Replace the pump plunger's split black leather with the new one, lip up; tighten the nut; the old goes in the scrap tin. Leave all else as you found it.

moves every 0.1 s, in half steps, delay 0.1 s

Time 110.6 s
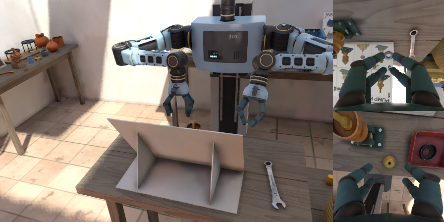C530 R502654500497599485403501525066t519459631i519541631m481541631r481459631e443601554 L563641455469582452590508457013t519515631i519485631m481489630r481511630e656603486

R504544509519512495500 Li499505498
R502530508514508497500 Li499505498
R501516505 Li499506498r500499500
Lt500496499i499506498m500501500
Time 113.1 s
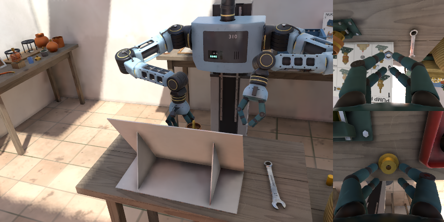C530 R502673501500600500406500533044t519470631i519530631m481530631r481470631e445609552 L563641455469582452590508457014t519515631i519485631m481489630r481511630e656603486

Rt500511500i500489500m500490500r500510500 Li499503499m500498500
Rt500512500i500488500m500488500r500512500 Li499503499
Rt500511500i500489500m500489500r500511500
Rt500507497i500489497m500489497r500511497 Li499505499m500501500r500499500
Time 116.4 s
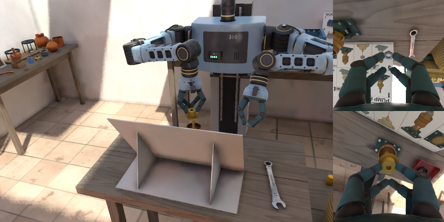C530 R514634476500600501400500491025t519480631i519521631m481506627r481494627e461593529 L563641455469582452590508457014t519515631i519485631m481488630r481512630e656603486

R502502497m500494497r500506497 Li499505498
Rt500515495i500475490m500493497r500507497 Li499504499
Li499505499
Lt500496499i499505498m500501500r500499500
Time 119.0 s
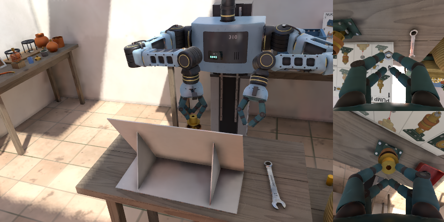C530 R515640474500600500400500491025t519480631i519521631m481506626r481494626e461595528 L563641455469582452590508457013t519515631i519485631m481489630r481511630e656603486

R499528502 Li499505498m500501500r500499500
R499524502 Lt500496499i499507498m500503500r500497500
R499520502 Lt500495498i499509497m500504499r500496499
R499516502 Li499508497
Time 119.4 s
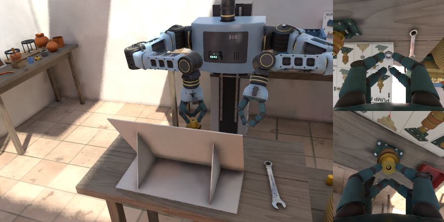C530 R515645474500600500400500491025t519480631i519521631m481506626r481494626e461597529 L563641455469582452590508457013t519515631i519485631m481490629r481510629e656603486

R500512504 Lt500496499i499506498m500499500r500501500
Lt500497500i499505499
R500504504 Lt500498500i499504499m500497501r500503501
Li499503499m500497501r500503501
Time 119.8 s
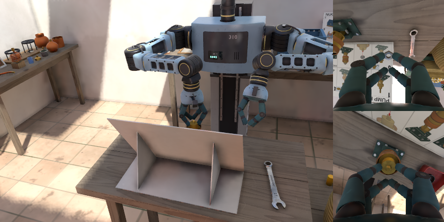C530 R515647474500600500400500491025t519480631i519521631m481506626r481494626e461598529 L563641455469582452590508457013t519515631i519485631m481491629r481508629e656603486

Li499503499
Lt500498499i499503499m500498501r500502501
Li499503499
Li499503499
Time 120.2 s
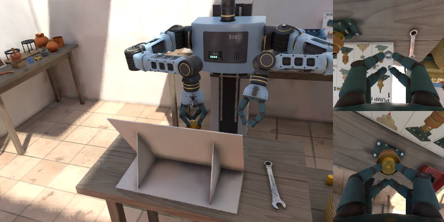C530 R515648474500600500400500491025t519480631i519521631m481506626r481494626e461598529 L563641455469582452590508457014t519515631i519485631m481488630r481511630e656603486

Li499503499m500499500r500501500
R499500502t500508498i500486495m500497498r500503498 Li499503499
Rt500501500i500499500m500499500r500501500
Rt500498500i500502500m500502500r500498500 Lt500499500i499503499
Rt500496500i500504500m500504500r500496500 Lt500498500i499504499m500501500r500499500
Rt500493500i500508500m500513502r500487502 Li499504499
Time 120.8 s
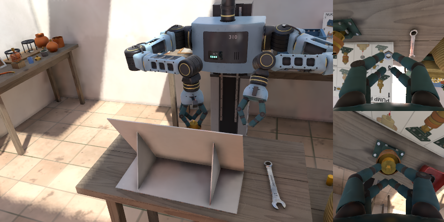C530 R515648474500600500400500491028t519478631i519523631m481507627r481493627e461598529 L563641455469582452590508457014t519515631i519485631m481487630r481512630e656603486

Rt500492500m500515503r500485503 Lt500497499i499504499
Rt500497500i500502500m500514503r500486503 Lt500498499i499503499
Rm500510502r500490502 Li499503499m500499500r500501500
R501492503m500506502 Li499503499
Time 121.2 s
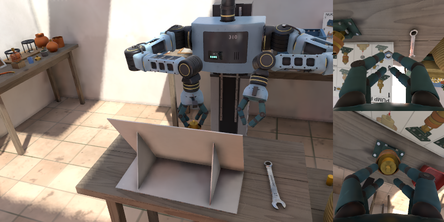C530 R515648474500600500400500491042t519471631i519529631m481521629r481479629e461598529 L563641455469582452590508457014t519515631i519485632m481488630r481511630e656603486

R498478503t500501500m500504501r500496501 Li499503499
R491460506 Li499503499
R473446514494498499500 Li499502499
R452446522483494497500
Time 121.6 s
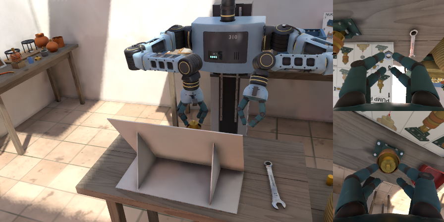C530 R514645474500600500400500491040t519472631i519528631m481527631r481473631e461597529 L563641455469582452590508457014t519515631i519485632m481487630r481512630e656603486

R428458534471490494500 Li499503499
R409474543462488493500 L480494506505500496500i499504499m500501500r500499500
R395486551456486492500 L439484512516500489500i499505499
R385492555453486493500 L401474520527500482500t500498499i499505499
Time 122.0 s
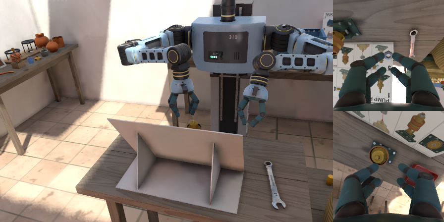C530 R505638478503599486401501487039t519472631i519528631m481527631r481473631e450596540 L563641455469582452590508457014t519515631i519484631m481487630r481512630e655603486

R381496554453486493500 L375468525535500477500i499504499
R384498553453486493500 L366464529539500474500i499503499
R392502551454486491500 L365464530539500474500i499503499m500499500r500501500
R409506546459488494500 L366464531539502474500i499503499
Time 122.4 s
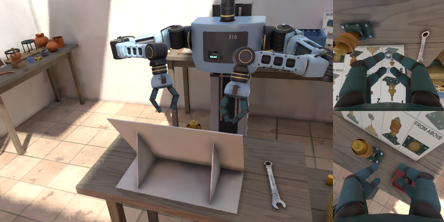C530 R487637485510592462402502479039t519472631i519528631m481527631r481473631e438597569 L546637458479592467591506459014t519515631i519485632m481488630r481512630e632602476

R426512537470492496500 L368466530538502476500i499504499m500501500r500499500
R448518525482494499500 L376476528537502478500t500497499i499505498
R470522515 L389494524533500480500t500496499i499506498m500503499r500497499
R487520506 L415512521525500485500t500497499i499505498m500501499r500498499
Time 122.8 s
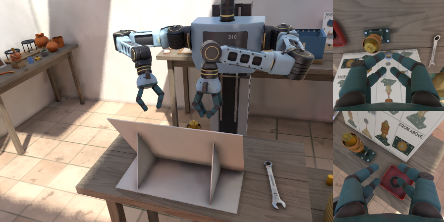C530 R474639491515583446404500473039t519472631i519528631m481527631r481473631e438595592 L525632462493599489591501459014t519515631i519485632m481488630r481511630e602597475

R498514503 L447530515i499504499r500500499
L474538508t500498500i499504499m500499501r500501501
L491536504i499504499m500499501
L499526502i499505498r500501500
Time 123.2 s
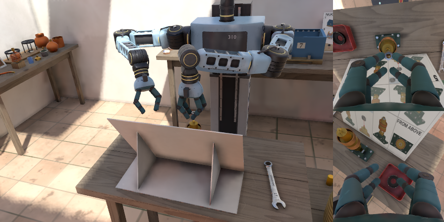C530 R472642492516582445404500472039t519472631i519528631m481527631r481473631e438595594 L513636465501600500591499459014t519515631i519485632m481489630r481510630e587596481

L500516500i499504498r500501500
Li499503499m500499500
L502502501i499502499
Lt500498499i499502499
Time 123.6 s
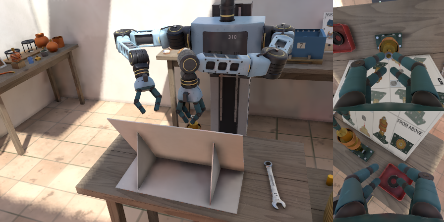C530 R472642492516582445404500472039t519472631i519528631m481527631r481473631e438595594 L513639465500600500591500459014t519515632i519485631m481488630r481511630e587597481

Li499502499m500499500r500501500
Li499503499
Li499503499
Lt500498499i499505499m500501500r500499500
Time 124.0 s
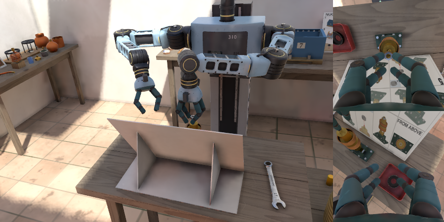C530 R472642492516582445404500472039t519472631i519528631m481527631r481473631e438595594 L513639465500600500591500459014t519515631i519484631m481487630r481512630e587597481

Lt500497499i499506498m500503499r500498499
Lt500496499i499507498r500497499
Li499506498
Li499506498
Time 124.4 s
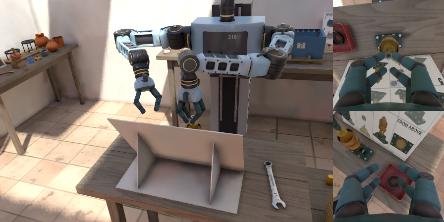C530 R472642492516582445404500472039t519472631i519528631m481527631r481473631e438595594 L513639465500600500591500459013t519515631i519485631m481489630r481510629e587597481

R504498500 L507498500t500497499i499505498r500500501
Li499504499m500499501r500501501
Lt500498499i499503499m500498501r500502501
Li499503499
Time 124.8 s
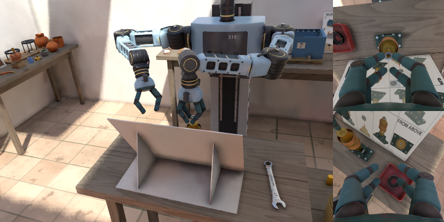C530 R472642492516582445404500472039t519472631i519528631m481527631r481473631e438595594 L513639465500600500591500459013t519515631i519485631m481489630r481510630e587597481

Li499503499r500502500
Lt500499500i499503499m500499500
Li499503499
Lt500497500i499505499m500501500r500499500
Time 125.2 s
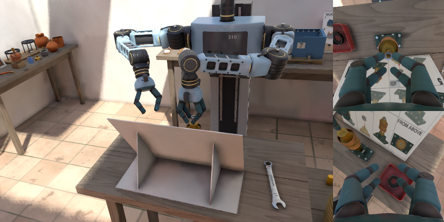C530 R472642492516582445404500472039t519472631i519528631m481527631r481473631e438595594 L513639465500600500591500459014t519515631i519485631m481488630r481512630e588597480

L502506501t500497499i499505499
L501512503i499504499
L502516504t500498499i499503499m500499500
L503514502i499503499r500501500
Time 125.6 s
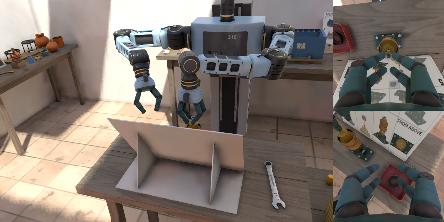C530 R472642492516582445404500472039t519472631i519528631m481527631r481473631e438595594 L513641465500600500591500459014t519515631i519485632m481489630r481511630e587598480

L503512502i499503499
L502510501i499503499
L502508501i499503499m500499500
L502506501i499503499
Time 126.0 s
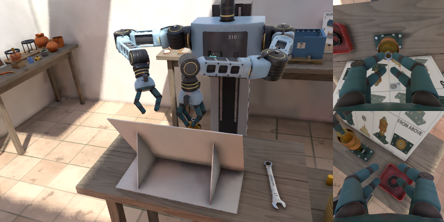C530 R472642492516582445404500472039t519472631i519528631m481527631r481473631e438595594 L513643465500600500591500459014t519515631i519485632m481488630r481512630e588599480

L503504502i499502499
Li499503499
L503502502i499503499m500501500
Lt500497499i499504499m500502500r500499500
Li499505498m500502499r500498499
Li499505498
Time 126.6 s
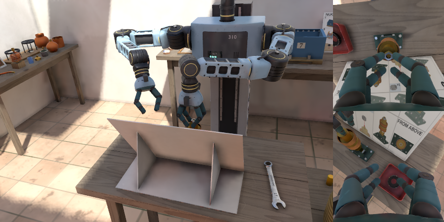C530 R472642492516582445404500472039t519472631i519528631m481527631r481473631e438595594 L513644465500600500591500459013t519515631i519485631m481488630r481512630e588599480

L502500501i499504499r500499500
Li499504499
Lt500496499i499505499m500501500r500499500
L501500503500504500500i499505499
L497500505500540500500t500497499i499505499
L491500511500586500500i499504498m500499500r500501500
L488500516500622500500i499503499
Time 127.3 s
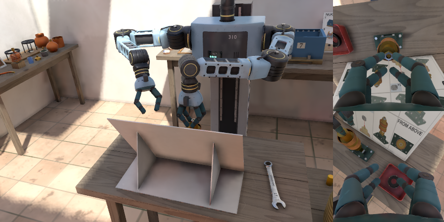C530 R472642492516582445404500472039t519472631i519528631m481527631r481473631e438595594 L513644465500600500589500455013t519515631i519485631m481490630r481510630e587599481

L489500519500640500500t500498500i499503499m500498501
L491500523501646503500i499503499
L494500525501648503500t500497499i499504499m500501500r500499500
L499500525501648503500i499504499m500501500
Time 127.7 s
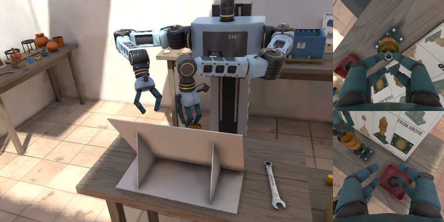C530 R472642492516582445404500472039t519472631i519528631m481527631r481473631e438595594 L511644468500600500539500408014t519515631i519485631m481488630r481511630e586598481

L504500524499648502500t500497499i499503499m500500499r500501500
L510500522500648500500i499502499m500499500
L514500523500648500500i499502499
L518500520500648500500i499504499
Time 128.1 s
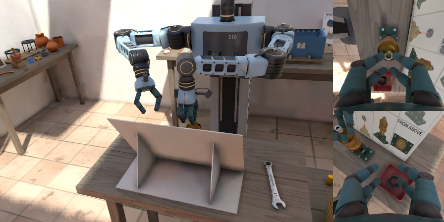C530 R472642492516582445404500472039t519472631i519528631m481527631r481473631e438595594 L511644471500600500459500409014t519515631i519485631m481489630r481511630e587597481

L521500515500648500500t500497499i499505499m500502500r500498500
L524498510500650500500t500496499i499506499
L526498507502650501500i499506499
L527500502502650501500t500497499i499505498
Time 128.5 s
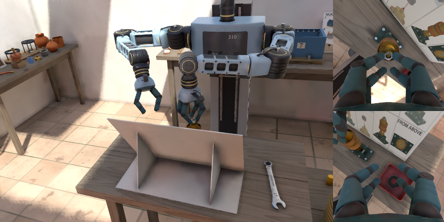C530 R472642492516582445404500472039t519472631i519528631m481527631r481473631e438595594 L513644474500600500406500467013t519515631i519485631m481489630r481511630e590597479

L525500497502648501500t500498499i499504498m500499500r500501500
L524500491500648500500i499504498m500498500
L522500487500648500500i499503499r500502500
L518500485500650500500m500498501r500502501
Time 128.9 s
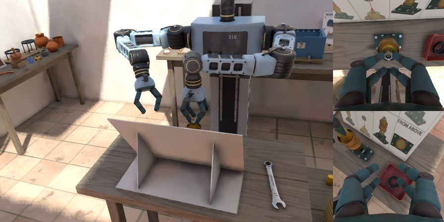C530 R472642492516582445404500472039t519472631i519528631m481527631r481473631e438595594 L517644474500600500411500546014t519515631i519485631m481489630r481510630e593596478

L516500482500650500500i499505499m500501500r500499500
L510498480502650501500t500496499i499507498m500503499r500497499
L506498478502648501500i499507498m500503499r500497499
L502498478502648501500t500497499i499506498m500501499r500499499
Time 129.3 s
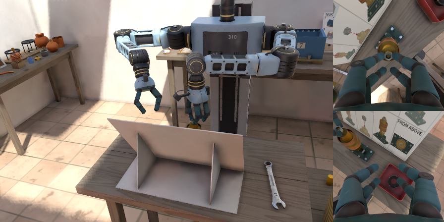C530 R472642492516582445404500472039t519472631i519528631m481527631r481473631e438595594 L520644471500600500474500596013t519515631i519485631m481489630r481511630e596595477

L496500479499650502500i499505498m500499500r500501500
L491500480499650502500t500498500i499504499m500498501r500502501
L489500484499644502500i499503499r500502501
L490498489500608500500i499504499
